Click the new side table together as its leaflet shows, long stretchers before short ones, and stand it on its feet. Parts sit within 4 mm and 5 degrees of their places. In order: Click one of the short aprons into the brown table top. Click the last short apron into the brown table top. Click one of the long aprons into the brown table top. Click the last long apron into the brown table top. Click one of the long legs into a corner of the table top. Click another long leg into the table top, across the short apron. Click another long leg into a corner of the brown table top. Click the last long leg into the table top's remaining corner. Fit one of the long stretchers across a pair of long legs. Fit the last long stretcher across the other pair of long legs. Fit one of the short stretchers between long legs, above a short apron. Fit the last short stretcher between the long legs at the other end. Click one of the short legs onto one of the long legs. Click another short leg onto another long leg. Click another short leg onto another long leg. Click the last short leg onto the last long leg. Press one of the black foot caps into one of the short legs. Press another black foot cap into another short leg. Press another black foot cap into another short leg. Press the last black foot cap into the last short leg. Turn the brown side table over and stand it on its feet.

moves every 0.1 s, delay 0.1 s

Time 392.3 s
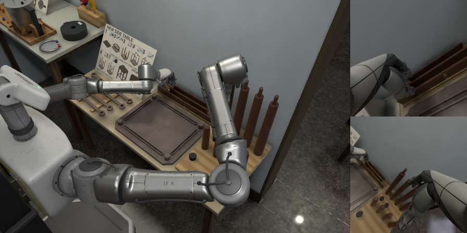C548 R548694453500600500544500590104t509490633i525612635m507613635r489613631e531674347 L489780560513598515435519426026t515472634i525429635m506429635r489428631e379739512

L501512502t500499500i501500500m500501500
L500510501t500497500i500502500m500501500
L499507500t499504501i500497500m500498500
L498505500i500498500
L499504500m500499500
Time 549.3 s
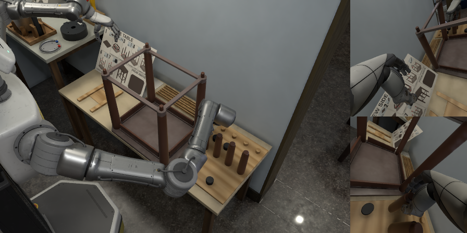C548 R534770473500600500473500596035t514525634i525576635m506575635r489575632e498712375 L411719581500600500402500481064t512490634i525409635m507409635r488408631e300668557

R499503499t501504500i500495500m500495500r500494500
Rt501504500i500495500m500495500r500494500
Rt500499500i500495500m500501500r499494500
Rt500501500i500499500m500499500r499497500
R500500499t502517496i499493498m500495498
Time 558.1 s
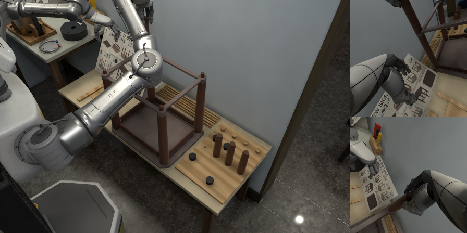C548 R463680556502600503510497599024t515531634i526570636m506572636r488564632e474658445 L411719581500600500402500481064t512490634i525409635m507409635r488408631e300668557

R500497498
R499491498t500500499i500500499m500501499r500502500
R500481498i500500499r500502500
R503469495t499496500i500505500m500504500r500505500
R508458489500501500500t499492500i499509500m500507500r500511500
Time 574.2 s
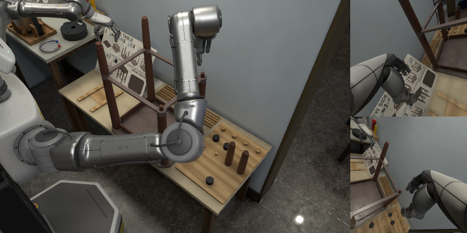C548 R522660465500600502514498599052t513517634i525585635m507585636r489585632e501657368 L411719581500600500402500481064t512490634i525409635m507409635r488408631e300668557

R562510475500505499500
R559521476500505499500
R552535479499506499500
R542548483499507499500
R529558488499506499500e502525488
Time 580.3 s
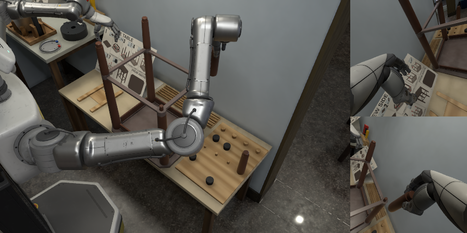C548 R533666485502598519509481598023t515531634i525569635m507570636r489564631e503664378 L411719581500600500402500481064t512490634i525409635m507409635r488408631e300668557

R480515521502498500500t503536485
R491514509t503536485m499485494
R497510502501499500500t503536485e500505499
R500505499t503536485
Rt503536485
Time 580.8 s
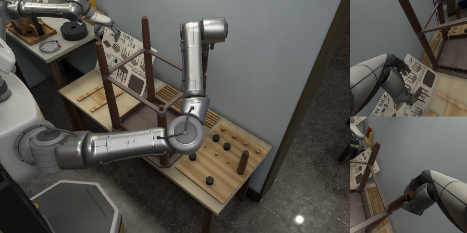C548 R526673493501598521506479598022t515531634i526569635m507570636r489564631e503669383 L411719581500600500402500481064t512490634i525409635m507409635r488408631e300668557

Rt503536485
Rt503536485
Rt503536485
R500503498500501499500t503536485i496478492
R500506499t504536485
R500505500t504536485
R500502502t504536485
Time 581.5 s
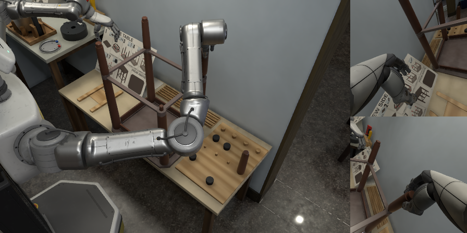C548 R526675493502598521507479598022t515531634i526569635m507570636r489564631e504670382 L411719581500600500402500481064t512490634i525409635m507409635r488408631e300668557

R500500504t504536484
R499499505499500499500t504536485
R500500506496500500500t504536485i496478491
R500500507493500500500t504536485
R499501509491500500500t504536485
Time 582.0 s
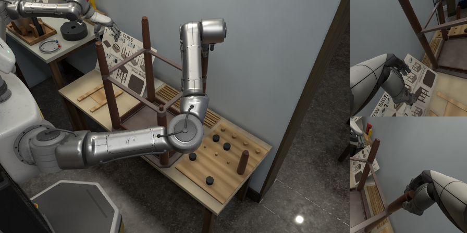C548 R527676496502598518507482598022t515531634i526569635m507570636r489564631e503669386 L411719581500600500402500481064t512490634i525409635m507409635r488408631e300668557

R500501509491500500500t504536485
R500504509492500500500t504536485
R500505507493500500500t504536485
R500508503t504536485
R499509499t503532487i497480492m499486494
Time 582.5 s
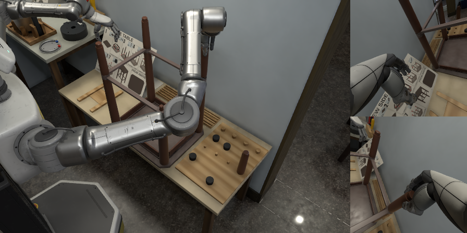C548 R527678500501600502507498600022t515531634i525570635m507570636r489564631e501664398 L411719581500600500402500481064t512490634i525409635m507409635r488408631e300668557

R500510497t502525491i498484494m499488495
R500509498t502527491i498483494
R500511499t503531488i498481493m500487495
R501512499499500500500t503535486i497479492m500486494
Rt503536485i497478491
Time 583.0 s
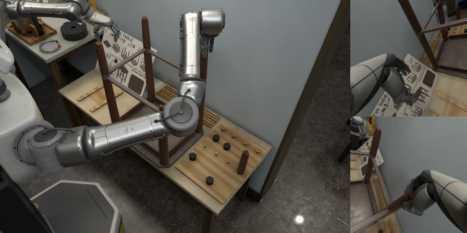C548 R526681500502600502507498600023t515531634i525569635m506570635r489564631e501666398 L411718581500600500402500481064t512490634i525409635m507409635r488408631e300668557

Rt504537484i498479492m499487495
Rt504537484
Rt504537484
R501509499t504537484
R500504499500500500500t504537484
R499499498t504537484
R499496498t504537484
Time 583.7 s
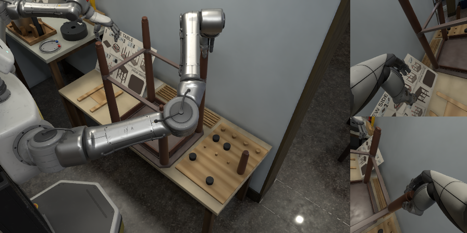C548 R526681500502600502507498600022t515531634i525569635m506570635r489564631e501666398 L411719581500600500402500481064t512490634i525409635m507409635r488408631e300668557

R499494498t504537484
Rt504534486i497481493
Rt504535485i497480493
Rt504537484i497479492
Rt504537484
Rt503529490i498484495m500489496
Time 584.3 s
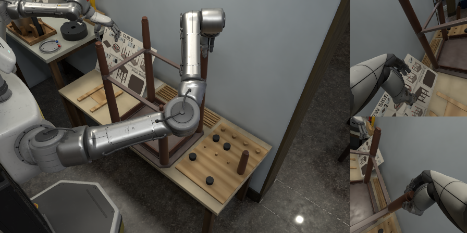C548 R526680500502600502507498600022t515531634i525570635m506570636r489564631e501665397 L411719581500600500402500481064t512490634i525409635m507409635r488408631e300668557

R499496499t501510498i499494499m500496499
R499498499t500499500i499500500m500500499
R499497499i500501500m500500499r500501500
R499494498t500500499m500501499r500502500
R499485498t500500499i500501499m500501500r500502500
R501476497t500498499i500503499m500503500r500504500
R506464490500501500500t499494500i500506500m500506500r500509500
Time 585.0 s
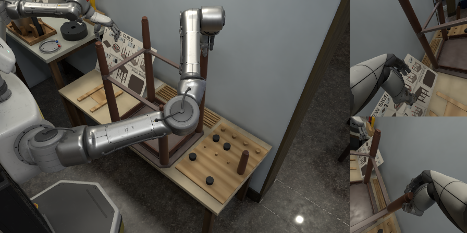C548 R526677500502600502507498600027t515529634i526572635m506572636r489565631e501664398 L411719581500600500402500481064t512490634i525409635m507409635r488408631e300668557

R513458481500503500500t499492501i500509501m500508500r500511500
R526469464500506500500t498491501i499510501m501509500r500512500e499481484
R537486450500508500500i499507500m501507500r500511500
R543495442500509501500
R543497442500509501500r500504500
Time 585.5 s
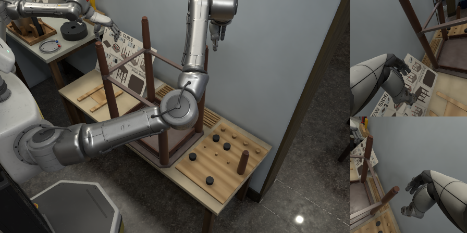C548 R536662487502600502514498599049t513518634i525584636m507583636r489581631e500655392 L411719581500600500402500481064t512490634i525409635m507409635r488408631e300668557

R541497443499510500500
R541499444499510500500
R540507445499511500500e501502474
R539518447499512500500e501506472
R535533452500512500500
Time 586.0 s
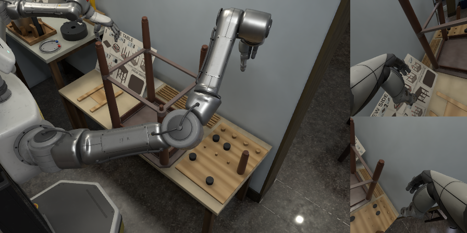C548 R558662457501600501532498595052t513517634i525585636m507585636r489585631e501656375 L411719581500600500402500481064t512490634i525409635m507409635r488408631e300668557

R529546460500512500500
R520557472500512500500
R512563482499512500500
R505568491499511500500
R501569496500510500500e498528481
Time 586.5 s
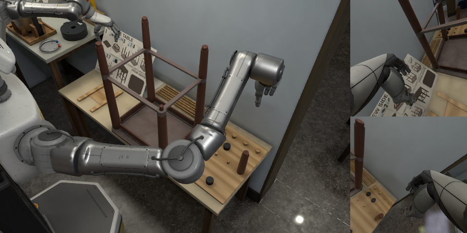C548 R572688438501600501552499585052t513517634i525585636m507585636r489585631e501668358 L411719581500600500402500481064t512490634i525409635m507409635r488408631e300668557

R499569499500509500500
R499569499500509500500
R498569500501509500500
R499569500501509500500
R499566500500508500500
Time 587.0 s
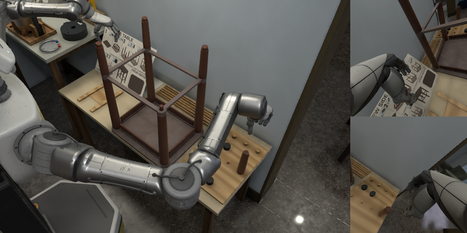C548 R573725438500600500567500575052t513517634i525585636m507585636r489585631e500683350 L411719581500600500402500481064t512490634i525409635m507409635r488408631e300668557

R499562500500507500500e499529506
R499550499500505500500
R499537499500503499500
R499523499
R499513499
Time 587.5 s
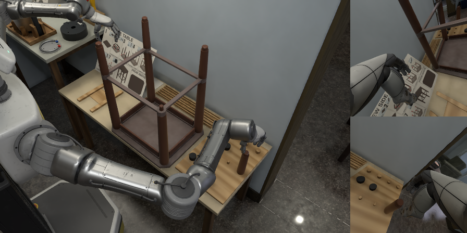C548 R573754438500600500574500567052t513517634i525585636m507585636r489585631e499697351 L411719581500600500402500481064t512490634i525409635m507409635r488408631e300668557

R499504500
R499501500
hold
hold
R499509500t500503500i500498500m500497500r500498500
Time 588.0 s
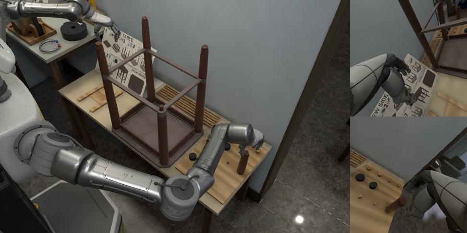C548 R573758438500600500575500567052t513517634i525585636m507585636r489585631e499699351 L411719581500600500402500481064t512490634i525409635m507409635r488408631e300668557

R499518500t501506500i500495500m500494500r500495500
R499522500500501501500i500495500r500495500
R499519500t501505500i500495500m500494500r500495500
R499515500t501504500i500495500m500494500r500495500
R499513500t501504500i500495500m500494500r500495500
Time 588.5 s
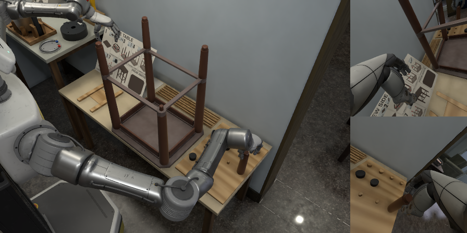C548 R572767438499600500575501566038t514524634i524578636m507577636r489579631e498704353 L411719581500600500402500481064t512490634i525409635m507409635r488408631e300668557

R499509499t501504500i500494500m500494500r500495500
R499506499t501504500i500494500m500494500r500495500
Rt501504500i500494500m500494500r500495500
Rt500499500i500494500m500500499r500495500
Ri500494500m500500499r500495500
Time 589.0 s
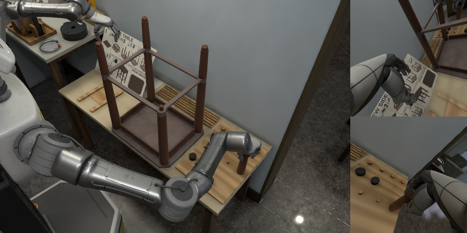C548 R572771438500600500575500566027t515527635i525570636m507570636r489571631e497706354 L411719581500600500402500481064t512490634i525409635m507409635r488408631e300668557

Rt502516496i499493498m500494498r500493500
Rt504531490i498487495m499489497
Rt504534489i498486494
R499498500t503528490
R499488500t502527491m500489496
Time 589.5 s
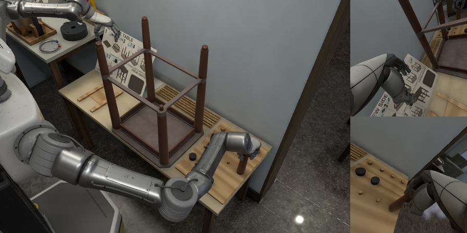C548 R572771438500600500575500566023t515530634i524569636m506570636r489563631e497706354 L411719581500600500402500481064t512490634i525409635m507409635r488408631e300668557

R500474500t502526491
R500454499500498500500t502528490i498483494m500488495
R499439499500497500500t503530489m500487495e506468496
R499430499499494500500t503534486i498480492m500486494e507462499
R499428499498491501500t504537484i498478491m500485493e506462503
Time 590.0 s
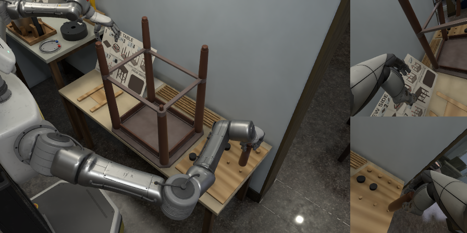C548 R572751438500600500573500568023t515530634i525569636m506570636r489563631e499698351 L411719581500600500402500481064t512490634i525409635m507409635r488408631e300668557

R500426500498488501500t504537484
R500426500498487501500t504536484
R500426499498488501500t504536485
R499426500498488501500t504536485m499484493
R498426500498487501500t504536485
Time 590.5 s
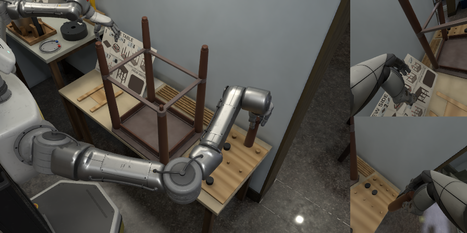C548 R573713438500600496557503582022t515531634i527568635m507571636r489563631e501679353 L411719581500600500402500481064t512490634i525409635m507409635r488408631e300668557

R497427500497487501500t504536484
R492427501497487501500t504536484e501463531
R483430504497485501500t504536484e498461529
R469436507497484501500t504536485e496468522
R456446509497483501500t504536485e496476514
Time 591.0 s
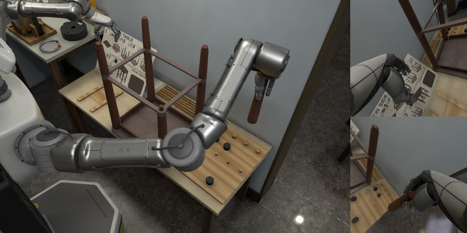C548 R568676439500600492535508593022t515531634i527568635m507571636r489563631e502661365 L411719581500600500402500481064t512490634i525409635m507409635r488408631e300668557

R444462511497483501500t504536485e496485501
R436476513497484501500t504536485
R431491514497485501500t504536485
R430500515498486502500t504536485
R430505515498487502500t504536485
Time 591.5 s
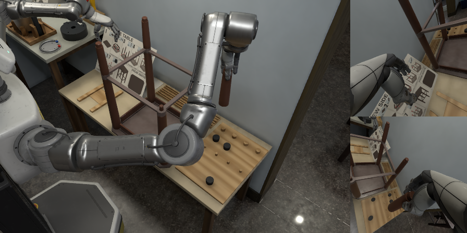C548 R537662446503599487507513599022t515531634i527568635m507571636r489563631e500654363 L411719581500600500402500481064t512490634i525409635m507409635r488408631e300668557

R429507514498488502500t504536485
R428507515498488502500t504536485e500499502
R429507515498488503500t505536485
R432507514498488503500t505536485i495478491m499483493
R437508513498489502500t505536485
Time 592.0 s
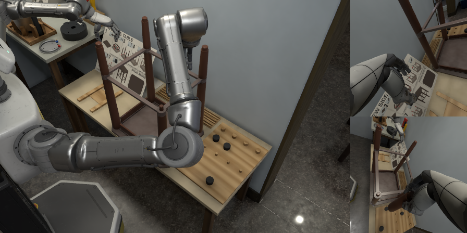C548 R500666455505598483485517597022t515531634i527568635m507571636r489563631e500654362 L411719581500600500402500481064t512490634i525409635m507409635r488408631e300668557

R451511510499492502500t505536485
R466513506499494502500t505536485
R482513502t505536485
R493511500t505536485
R499506499t504529489i498482493m499485494
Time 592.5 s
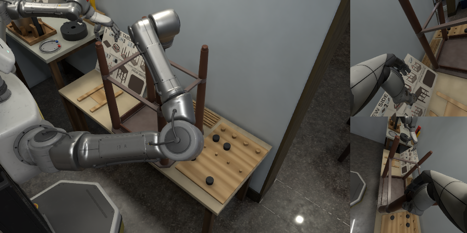C548 R482672459506598482474519594023t515531634i525568635m507571636r489563631e501655367 L411719581500600500402500481064t512490634i525409635m507409635r488408631e300668557

Rt503525492i498484495m499487495
Rt503525492
Rt503526491
R499500499t503526491i498485494
R499503498500499499500t503526491
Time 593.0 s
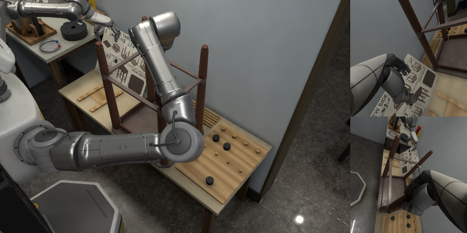C548 R482673459505598482473519595023t515530634i525568636m507570636r489563631e501656367 L411719581500600500402500481064t512490634i525409635m507409635r488408631e300668557

R499506498500499498500t503526491
R499505497t503526492
R500502495501500499500t503526492
R501500494t503526492
R501500493501500500500t504527491
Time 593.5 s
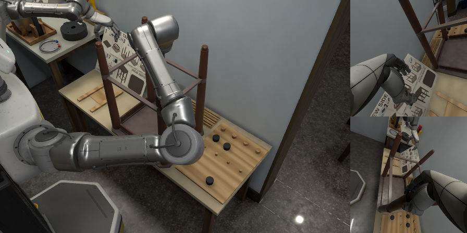C548 R482675458507598482473519594023t515529634i525568635m507570636r489563631e501657366 L411719581500600500402500481064t512490634i525409635m507409635r488408631e300668557

R502500491504500501500t504527491
R502500490507500502500t504527491
R503502489509500503500t504527491m499487494
R503502488509500503500t504527491
R503504489509500503500t504527491
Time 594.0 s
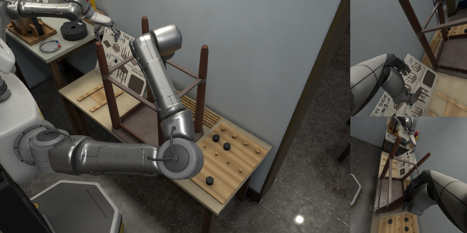C548 R483676454505600493473508596023t515529634i525568635m506570635r489563631e500660357 L411719581500600500402500481064t512490634i525409635m507409635r488408631e300668557

R502506491507500502500t504527491
R501509495504500502500t504527491
R499511498t504528491
R499510499t504529490i497484494
R499509499t504529489m500487494e499500497
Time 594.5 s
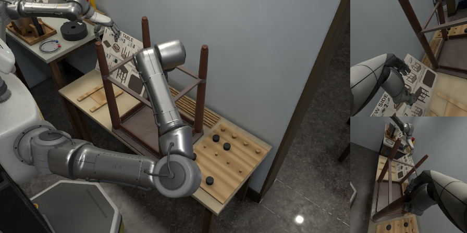C548 R483680452502600501473499596023t515530634i525568635m506570635r489563631e498663347 L411719581500600500402500481064t512490634i525409635m507409635r488408631e300668557

R500510499t504533488i498482494m500486494e500503499
R501511499t505536486i498480493m500485494e501506500
Rt504538484i498480492m499487496e501506500
R500510499t504538484
Rt504538484
Rt504537484
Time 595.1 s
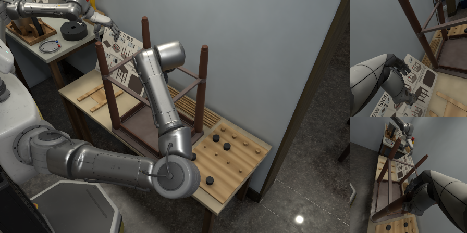C548 R483681452502600502473499596022t515531633i526568635m506570635r489563631e498663346 L411719581500600500402500481064t512490634i525409635m507409635r488408631e300668557

R500509499t504537484
R499504499t504537485
R499499498500500500500t504537485
R499497498t504537485
R499495498t504537484
R499495499t504537484i496479492
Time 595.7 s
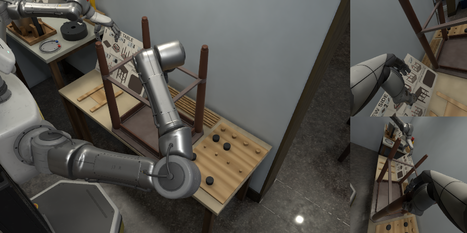C548 R483680451502600502473499596022t515531634i526568635m505570636r489563631e497663346 L411719581500600500402500481064t512490634i525409635m507409635r488408631e300668557

R499495499t504536484m500485494
Rt504536484
Rt504536484
Rt503528490i498483494m501489496
R499497499t501510498i499494499m500496499
R499498499t500499500i500501500m499500500
Rm499500500r500501500
R499495499t500500499i500501499m500501499r500502500
R499486499r500502500
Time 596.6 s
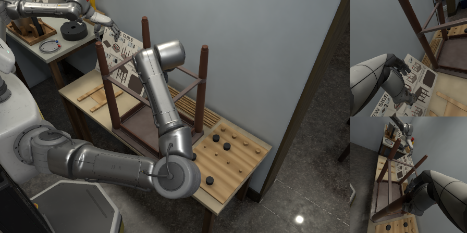C548 R483680451502600502473499596027t515528634i526571636m505572637r489563631e497663346 L411718581500600500402500481064t512490634i525409635m507409635r488408631e300668557

R500476498t500498500i500503500m500503500r500504500
R506463496t499494500i499506500m500506500r500508500
R515456491t499492500i499509500m501508499r500511500
R533465482500499500500t499491500i499510500m501509499r500512500
R550480473t499493500i500509500m501508499r500513500e496496491
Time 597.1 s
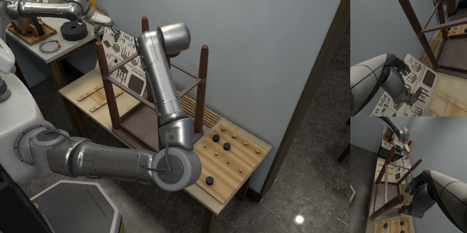C548 R488663449502600502473498596041t514522633i525579635m506580635r489574631e497658349 L411719581500600500402500481064t512490634i525409635m507409635r488408631e300668557

R559488468499499500500m500505500r500510500e496499489
R560491468499499500500m500502500e499501496
R559497469499498500500e501501501
R557506470
R552522473499499499500
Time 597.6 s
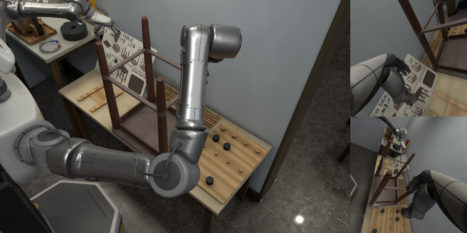C548 R518658433501600502470498595053t513516633i525586635m506586635r489586631e496657345 L411719581500600500402500481064t512490634i525409635m507409635r488408631e300668557

R543539477499498499500
R529555484
R516563490499499499500
R506566495499499499500
R501566498499498500500e496522486
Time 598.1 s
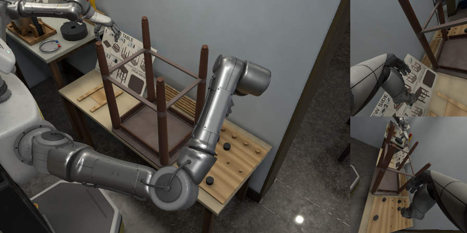C548 R535684424501600502467499595053t513516633i525586635m506586635r489586631e496666340 L411719581500600500402500481064t512490634i525409635m507409635r488408631e300668557

R499567500e496521488
R499567500500499500500
R499566499500499500500
R499566499500498500500
R499566499
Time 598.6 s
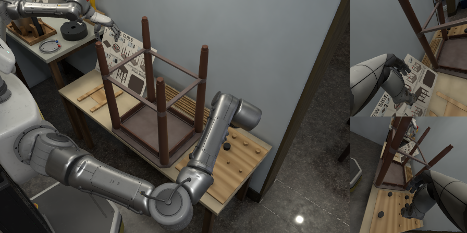C548 R535720424500600500465500594053t513516633i525586635m506586635r489586631e494678334 L411719581500600500402500481064t512490634i525409635m507409635r488408631e300668557

R499566500e500527502
R499566500500499499500
R499566500500498499500
R499566499
R499566499500499500500
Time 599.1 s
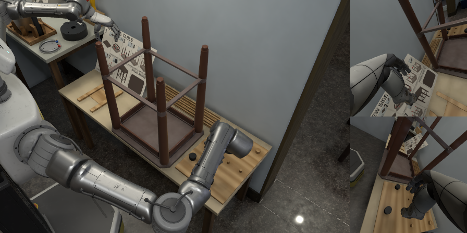C548 R535755424500600500462500593053t513516633i525586635m506586635r489586631e493693334 L411719581500600500402500481064t512490634i525409635m507409635r488408631e300668557

R499563499e498533513
R499557500500499499500e498529514
R499545500e498524512
R499533500e498519510
R500521499
